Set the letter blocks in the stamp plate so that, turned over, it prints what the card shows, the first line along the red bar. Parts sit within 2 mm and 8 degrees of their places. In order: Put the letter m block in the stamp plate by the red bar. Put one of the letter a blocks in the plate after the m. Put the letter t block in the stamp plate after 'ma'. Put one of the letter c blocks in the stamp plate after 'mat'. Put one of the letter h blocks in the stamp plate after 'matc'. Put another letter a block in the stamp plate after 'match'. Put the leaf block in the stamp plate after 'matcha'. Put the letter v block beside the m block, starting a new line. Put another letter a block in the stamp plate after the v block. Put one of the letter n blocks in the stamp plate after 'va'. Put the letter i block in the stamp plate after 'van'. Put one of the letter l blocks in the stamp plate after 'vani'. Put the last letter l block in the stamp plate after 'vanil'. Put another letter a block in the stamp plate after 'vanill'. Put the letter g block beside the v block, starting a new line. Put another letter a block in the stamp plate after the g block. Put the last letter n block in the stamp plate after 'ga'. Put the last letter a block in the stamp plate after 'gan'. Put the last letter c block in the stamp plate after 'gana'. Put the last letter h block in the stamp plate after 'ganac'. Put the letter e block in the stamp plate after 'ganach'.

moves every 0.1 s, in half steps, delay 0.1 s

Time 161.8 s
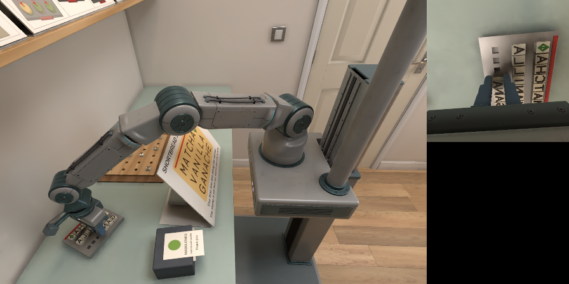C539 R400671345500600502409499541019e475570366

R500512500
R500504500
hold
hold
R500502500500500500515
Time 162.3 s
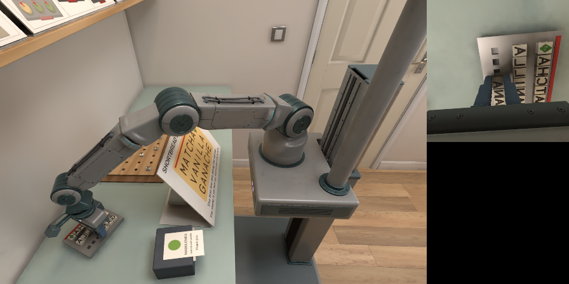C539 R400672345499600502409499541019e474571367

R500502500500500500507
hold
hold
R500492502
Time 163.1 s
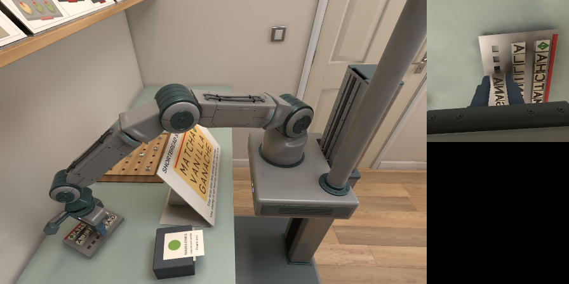C539 R401667348499600502408499540026e476565369

R519480587500490500500
R523484605500490500500
R528488613500488500500
R528490617500488500500
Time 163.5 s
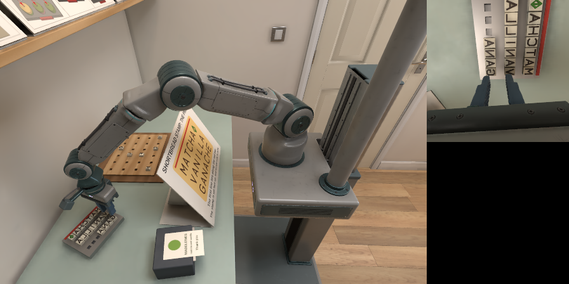C539 R405663367499600501406499534026e477553380

R528494619500488498500
R528496619500488498500
R528498619500488500500
R526498617500488500500e508476574
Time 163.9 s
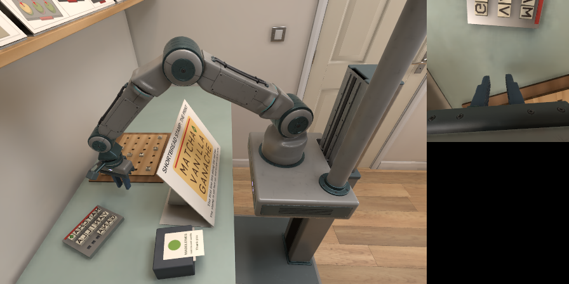C539 R411662392499600501403499525026e479545395

R526500617500490500500e508482576
R526502619500490500500e510486574
R528504619500488500500e510492572
R528504617500488500500e510496570
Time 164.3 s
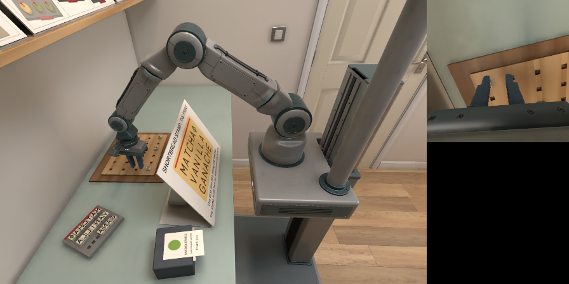C539 R417663418499600501401499517026e481542411

R526508613500488500500e510502568
R523510601502488500500e509506564
R518512585502490500500
R515514565500492500500
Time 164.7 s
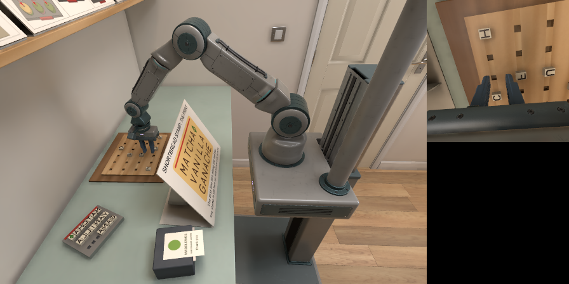C539 R423664441499600501400499508026e483543425

R510518544500494500500
R505514524500496500500
R502506508
hold
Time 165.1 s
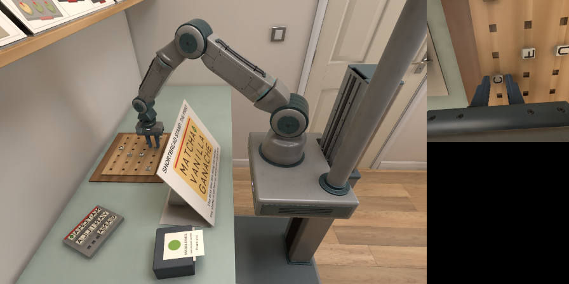C539 R425667450499600501400499504026e483545429

hold
hold
R500510500
R500520500
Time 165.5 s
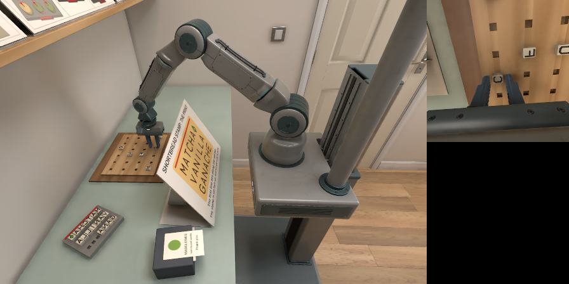C539 R425668449499600501400499504026e483545429

R500522500
R500516500
R500508500
hold
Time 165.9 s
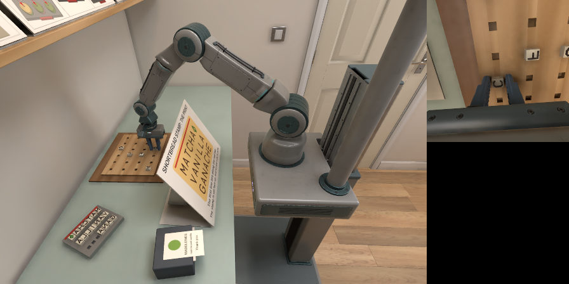C539 R425672449499600501400499504026e482548430

hold
hold
R500500500500500500486
hold
hold
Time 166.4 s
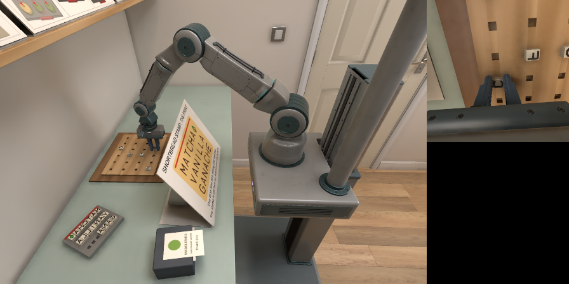C539 R425672449499600501400499504019e482548430

hold
R502492500
R502478500500500500490
R497466488
R492464466500504498500
R485468439500506498500
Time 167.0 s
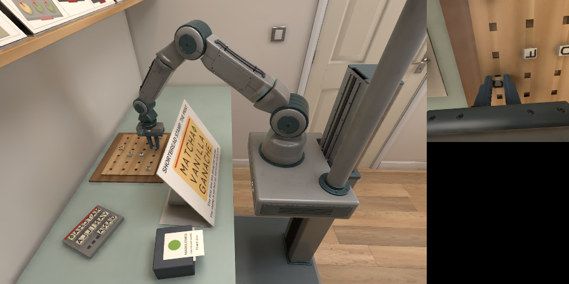C539 R425667448499600501400499504019e483544427

R480474415500508500500
R477480403500510500500
R475484397500512500500
R474490393500510500500
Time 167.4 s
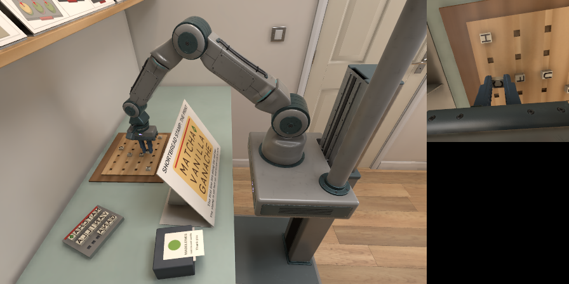C539 R420661429499600501401499511019e482541414

R474492391500510500500
R474494393500510500500
R474496393500510500500e491512444
R474498393500510500500
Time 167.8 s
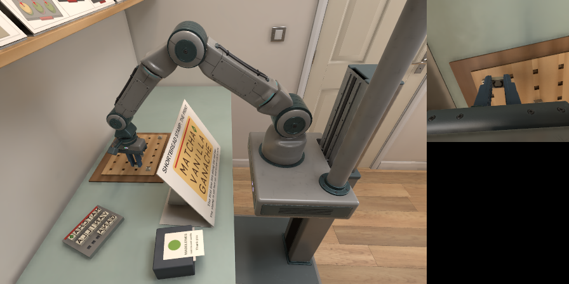C539 R414660403500600501402499520019e480543400

R474498393498510500500
R474500391498510500500
R472500393500512502500
R472502393500510502500
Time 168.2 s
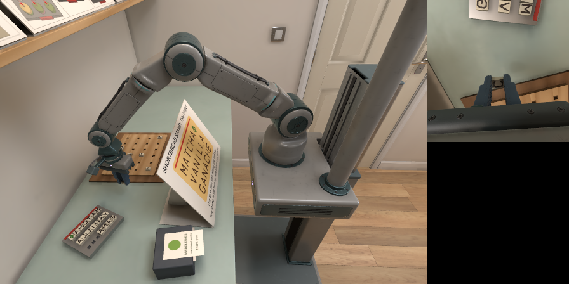C539 R408660379499600501404499528019e479548387

R474504393500510500500
R474506393500510500500
R474510393500510500500
R477512401500510500500
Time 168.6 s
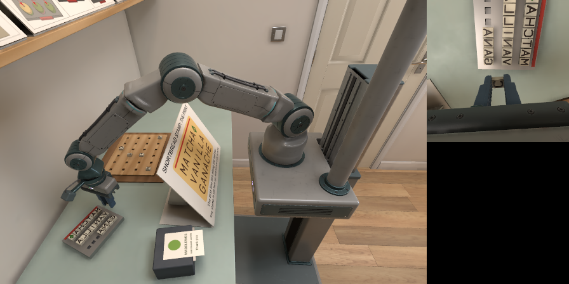C539 R403660359500600501406499534019e477558374

R480514415498510500500
R483514437498510502500
R488518459
R495514476
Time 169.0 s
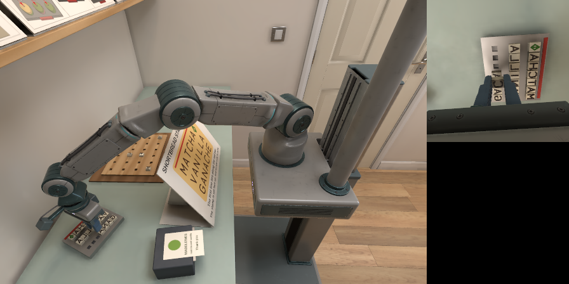C539 R398664342499600501409499541019e475569366

hold
R500500500500502500500
hold
hold
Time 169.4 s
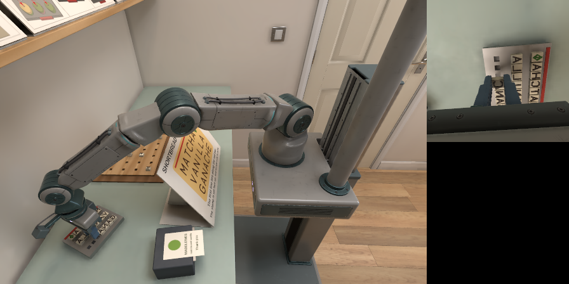C539 R398665340499600501409499542019e475570366

R500510502
R502520504
R500524504
R500520502
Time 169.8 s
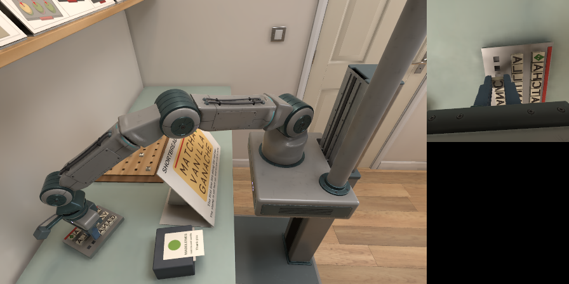C539 R398668341499600501409499542019e474572365

R500516502
R500516500
R500512500
hold
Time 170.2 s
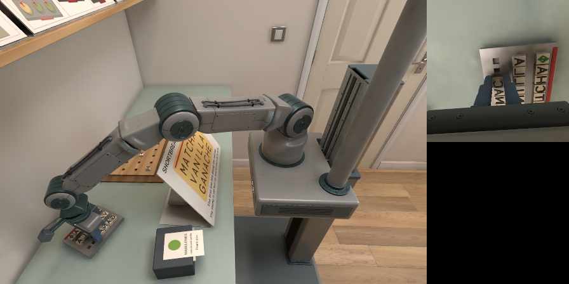C539 R398671341499600501409499542019e474574365

hold
R500500500
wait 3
R500500500500500500514
R500500500500500500507
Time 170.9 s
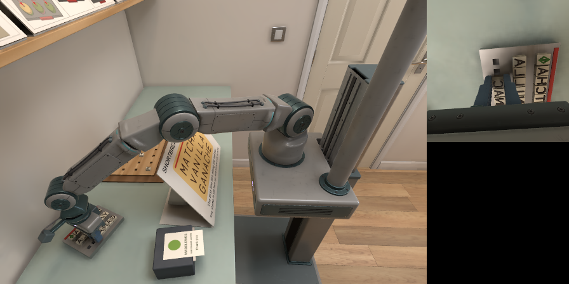C539 R398671341499600501409499542032e474574365

hold
hold
R500494502
R500482502
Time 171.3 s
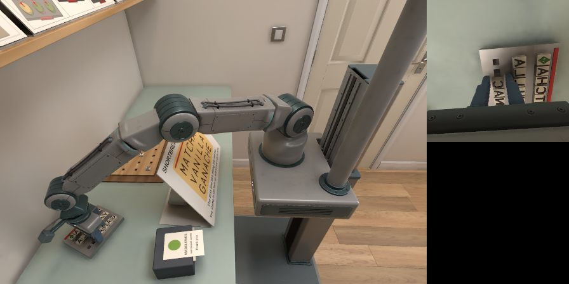C539 R398671341499600501409499542026e474574365

R505472512
R512470533500496500500
R519472559500490500500
R526478581500488500500
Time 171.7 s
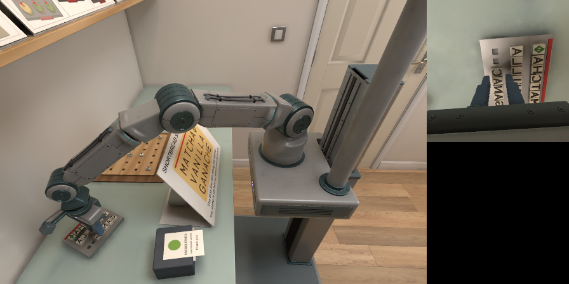C539 R400665348499600501408499538026e476565369

R533484596500486500500
R536488606500484500500
R538490610500484498500
R538494610500486498500
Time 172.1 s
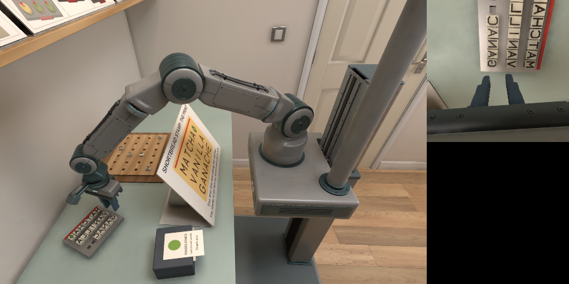C539 R408662370499600500404499528026e478551381

R536498612502486500500
R536500612502484500500
R538504610500484500500
R538508608500486498500e508478572
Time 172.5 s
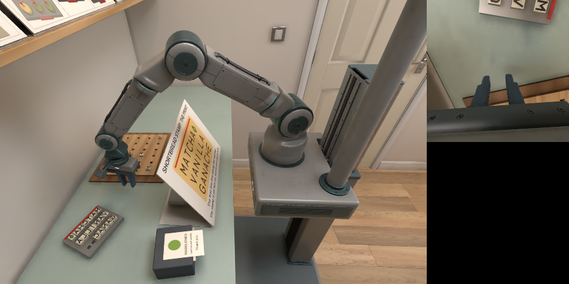C539 R416663394499600501401499517026e481543394

R533510602500486498500
R527512587500484500500
R524516567500486500500
R516518545502492500500
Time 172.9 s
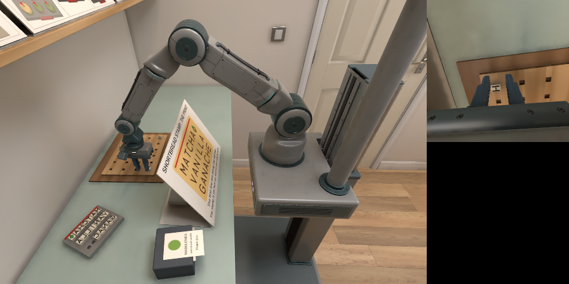C539 R422665413499600500400499506026e482541407

R507516526502496500500
R503510510
hold
hold
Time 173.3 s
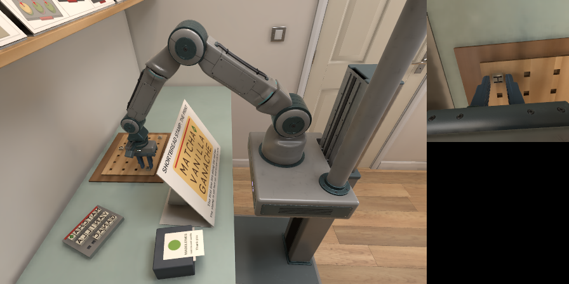C539 R424668416499600501400499504026e481542409

hold
R500508500
R500518500
R500520500
R500516498
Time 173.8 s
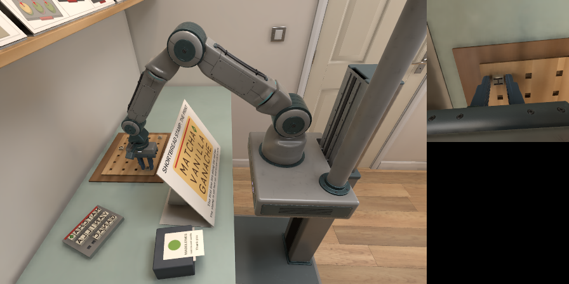C539 R423671416499600501400499504026e480544409

R500508500
R500502500
hold
R500500500
hold
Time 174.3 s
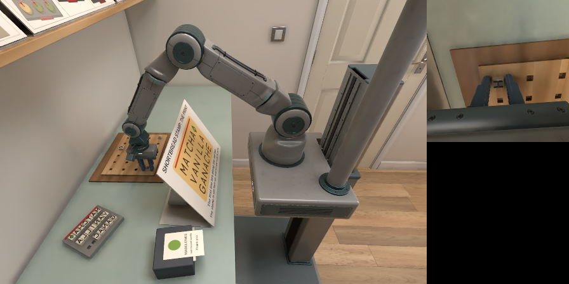C539 R423672416499600501400499504026e479545409

hold
hold
R500502500
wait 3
R500498500500500500486
hold
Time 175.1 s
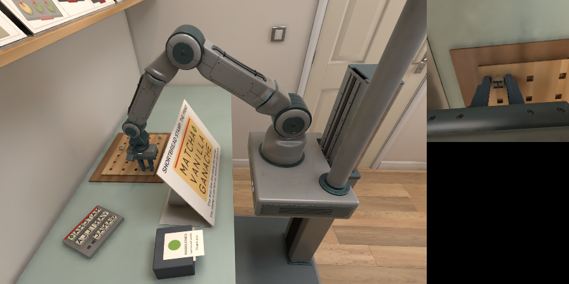C539 R423672416499600501400499504021e479545409

hold
hold
R500492500
R500478500500500500490
R497468490
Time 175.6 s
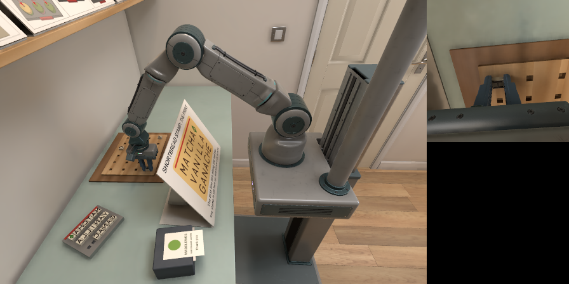C539 R423670416499600501400499504019e480543408

R490462470500504500500
R481464445500508500500
R474472419500512500500
R469480405500512498500
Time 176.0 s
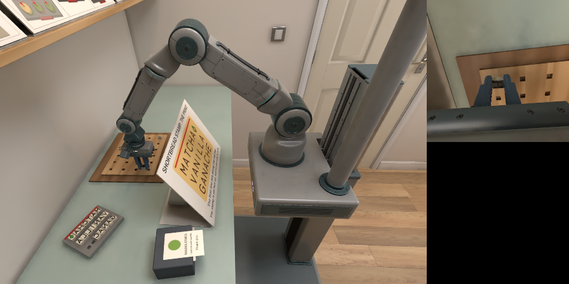C539 R420662405499600501400499509019e482541401

R467486402500512498500
R467490402500514500500e491520448
R467492402500514502500
R467496402500512502500
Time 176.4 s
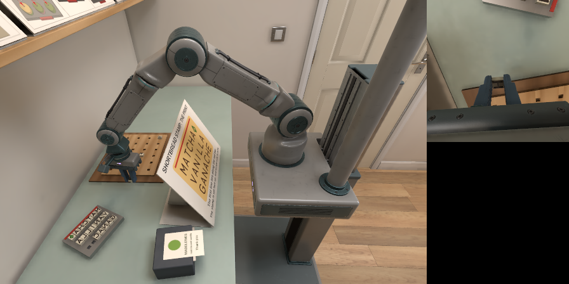C539 R412660384500600501402499519019e480545389

R465498400498512500500
R465502400498514500500
R467502402500514500500
R467506402500512500500
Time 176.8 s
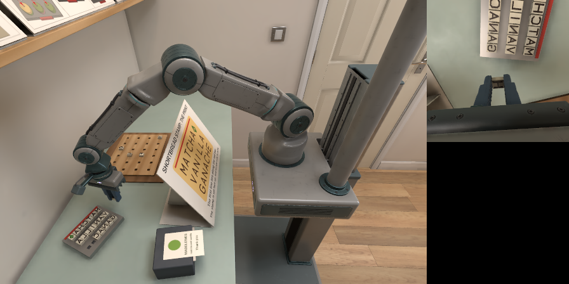C539 R406660365500600501404500528019e478554377

R467508402500512502500
R469512407500514502500
R474514419500514500500
R479518439500510500500
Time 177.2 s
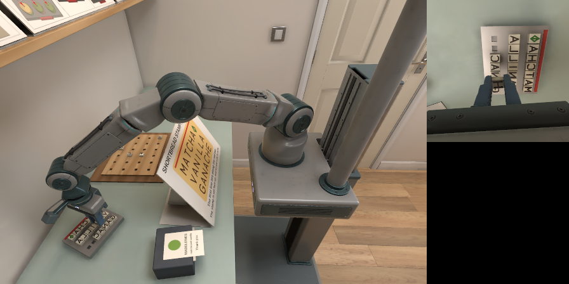C539 R398662342500600502408499538019e475568366

R484522461498506502500
R493516478498504502500
R498508492
hold
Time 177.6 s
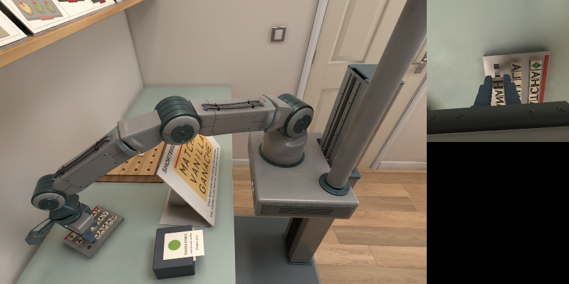C539 R396665336499600501409499542019e474576364

R500500502
hold
R502504502
R502514502
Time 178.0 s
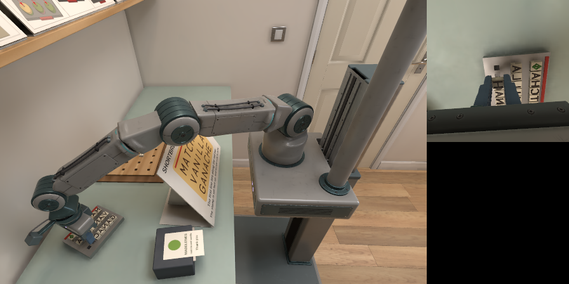C539 R396666336499600501409499542019e474576364

R502522502
R500522502
R500518502
R500516500
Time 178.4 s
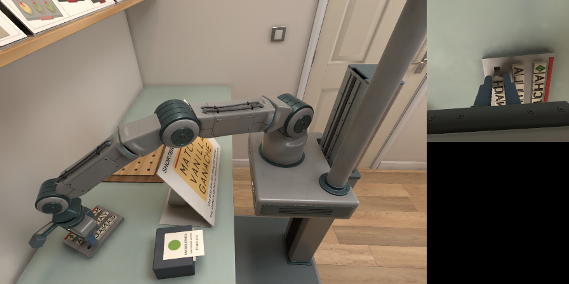C539 R396670337499600501409499542019e474578364

R500514500
R500508500
hold
hold
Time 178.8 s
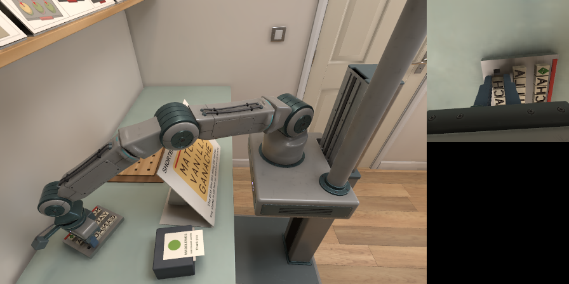C539 R396672337499600501409499542019e474579363

R500504500500500498515
R500504500500500498507
hold
hold
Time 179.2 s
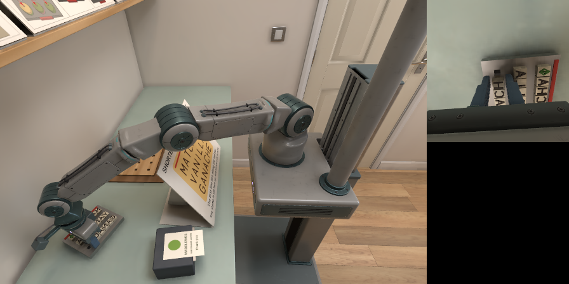C539 R396672337500600501409499542026e473580363

R500492502
R500478502
R505470516500488500500
R510472540500470500500
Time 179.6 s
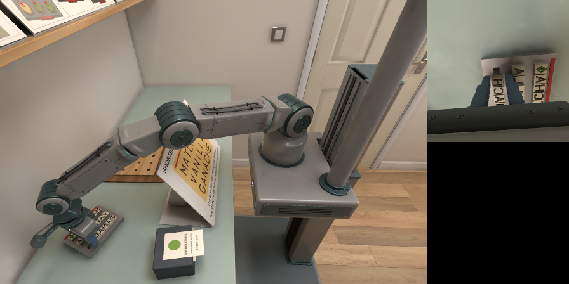C539 R397668339500600501407499535026e474576364

R514476567500448502500
R519480589500428502500
R523484605500418500500
R526486617500414498500e499438592
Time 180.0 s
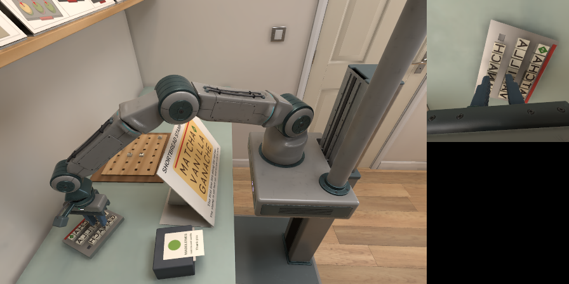C539 R401664359499600501402499483026e475561375

R526490623498414498500
R527492627498414500500
R527494627500412500500
R529494625500412500500
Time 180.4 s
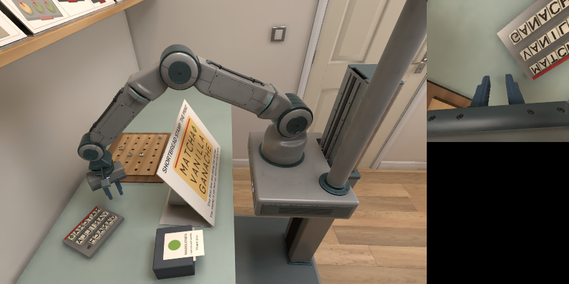C539 R406663383499600500427499432026e476550397

R527496625500414500500
R527496627500414500500
R527500625500414498500
R527500625500414498500
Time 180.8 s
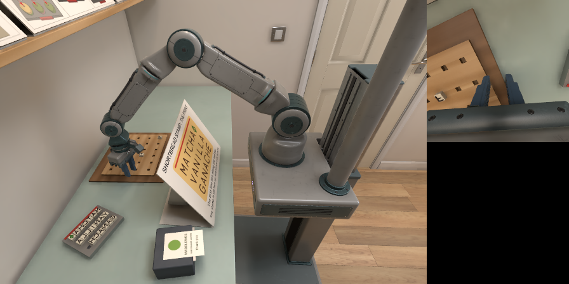C539 R412662410500600499482499402026e480547419

R527502627500414500500
R527502627500414502500
R529504627500412500500e535514600
R527504625502412500500e537520598
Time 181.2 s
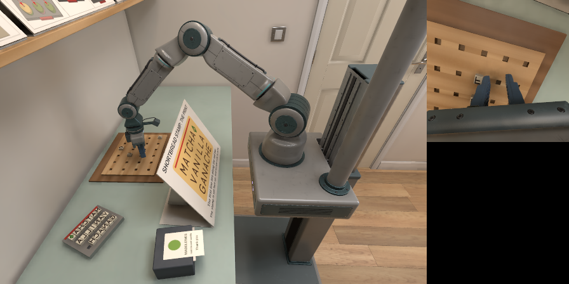C539 R419663441501600499553499415026e486548441

R524506623502414500500
R524508615500414500500
R521512601500414500500
R519512587500414502500
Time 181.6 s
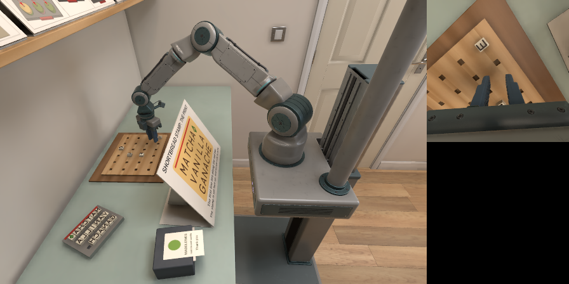C539 R424665463501600500590499457026e494554459

R513512565500426502500
R508514544500450500500
R503512524502474500500
R503508510
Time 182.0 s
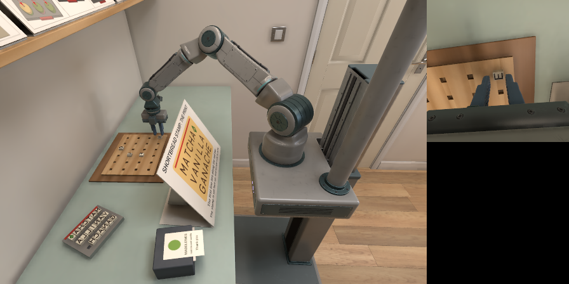C539 R426667473501600500600499495026e498559466

hold
hold
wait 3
R500500498
hold
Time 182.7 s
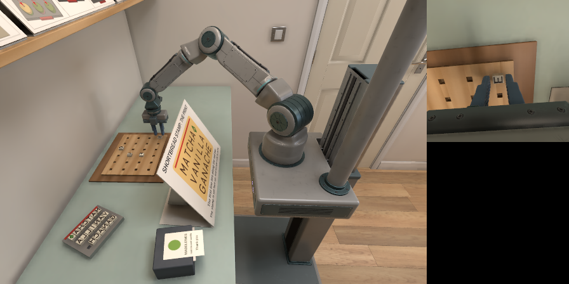C539 R426668474501600501600499495026e498559466

R500498498
hold
hold
R500512500
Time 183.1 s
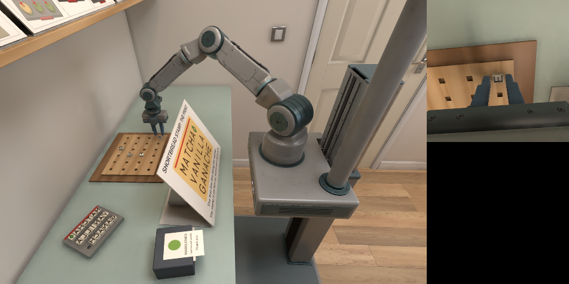C539 R426667473501600501600499495026e498559466

R500522500
R500522500498498500500
R500516500
R502510500500500500500
